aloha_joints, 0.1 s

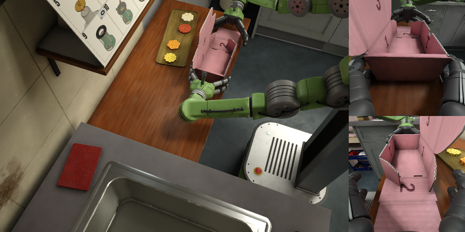R joints 24 10 37 30 118 -138 31, 504 -150 854, 0 95 -31, 100 1 0, 126, tips 18 -89 137, 18 89 137, -18 89 137, -18 -89 137. L joints 15 1 48 27 111 -123 23, 503 75 848, 0 -95 -31, -100 0 0, 126, tips 19 80 144, 18 -79 144, -18 -79 144, -18 79 144. Torso joints 709. Base. Camera 342 874 1831, 19 -49 -85, -93 -37 0
[0.269, 0.012, 0.831, 0.465, 1.938, -2.153, 0.410, 1.00, 0.019, 0.080, 0.144, 0.018, -0.079, 0.144, -0.018, -0.079, 0.144, -0.018, 0.079, 0.144, 0.424, 0.172, 0.643, 0.520, 2.063, -2.415, 0.539, 1.00, 0.018, -0.089, 0.137, 0.018, 0.089, 0.137, -0.018, 0.089, 0.137, -0.018, -0.089, 0.137, 0.709, 0.000, 0.000, 0.000]

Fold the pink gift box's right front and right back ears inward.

[0.262, 0.010, 0.830, 0.469, 1.934, -2.141, 0.407, 1.00, 0.019, 0.080, 0.144, 0.018, -0.079, 0.144, -0.018, -0.080, 0.144, -0.018, 0.079, 0.144, 0.421, 0.169, 0.641, 0.523, 2.060, -2.408, 0.534, 1.00, 0.018, -0.090, 0.137, 0.018, 0.089, 0.137, -0.018, 0.089, 0.138, -0.018, -0.090, 0.137, 0.709, 0.000, 0.000, 0.000]
